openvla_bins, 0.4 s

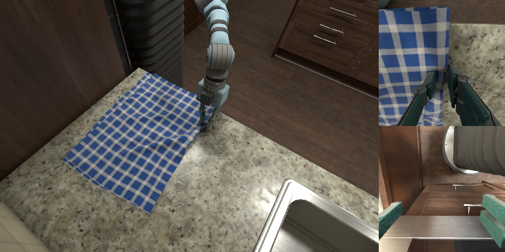R -566 -517 1073, -3 53 85, 82 49 -28, 120. L 59 -19 708, -9 70 71, 84 43 -32, 22. Camera 1527, 3 -53 -85

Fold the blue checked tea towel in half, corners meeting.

128 128 128 128 128 128 255 129 125 122 128 128 128 47
